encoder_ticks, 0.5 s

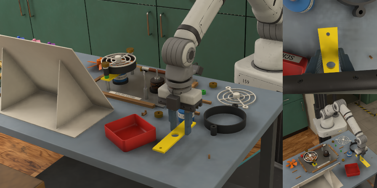R joints -11 44 76 0 60 -2, 695 121 44, 1 0 -100, -23 97 0, 35. Torso joints 433. Base. Camera 1481 894 699, -58 -68 -44, -74 67 -7
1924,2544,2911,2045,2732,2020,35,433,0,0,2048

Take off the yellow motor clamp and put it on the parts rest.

1922,2575,2920,2046,2690,2022,25,433,0,0,2048
